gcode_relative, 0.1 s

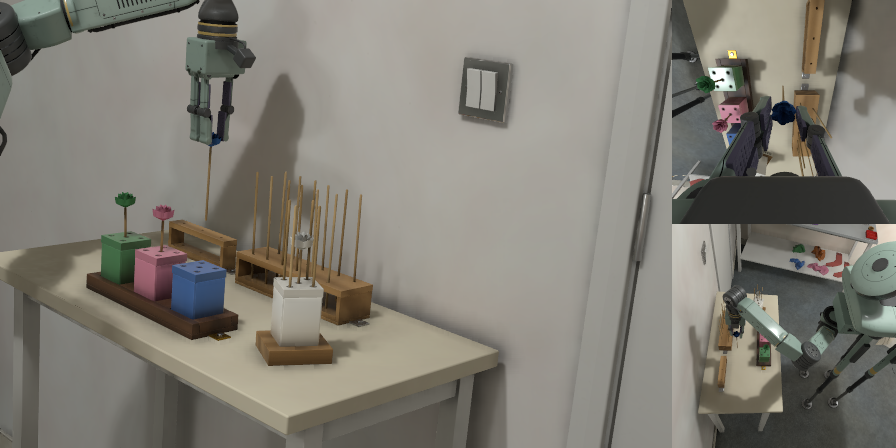R 712 88 256, 1 1 -100, 100 2 1, 31. Base. Camera -317 -1263 520, 68 69 -23, 72 -68 8

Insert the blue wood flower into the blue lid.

G91 G1 X-13.3 Y-18.6 Z0.2 A0.0 B0.0 C0.0 S27.3
